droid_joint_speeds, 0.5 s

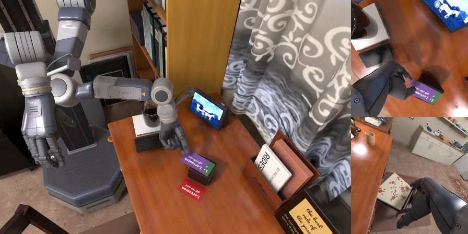R joints -69 62 40 84 -60 -94 35, 508 80 278, 4 18 -98, 92 -40 -4, 96, tips 15 -12 123, 21 106 124, 4 106 125, -13 107 122, -28 104 102. L joints -23 56 91 87 141 76 -55, 524 411 64, 83 17 -53, 52 11 85, 8, tips 15 -30 124, 15 -63 125, 7 -44 74, -10 -40 66, -22 -39 60. Torso joints 592. Camera 937 190 794, -59 26 -76, 39 92 1

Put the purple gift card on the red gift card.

[0.00, 0.00, 0.00, 0.00, 0.00, 0.00, 0.00, 0.00, 0.000, 0.000, 0.000, 0.000, 0.000, 0.000, 0.000, 0.000, 0.000, 0.000, 0.000, 0.000, 0.000, 0.000, 0.000, 0.03, 0.01, -0.02, -0.05, 0.00, -0.03, 0.01, 0.98, 0.000, -0.010, 0.000, -0.001, 0.008, 0.000, 0.000, 0.000, 0.000, 0.000, 0.000, 0.000, 0.000, 0.000, 0.000, 0.000]
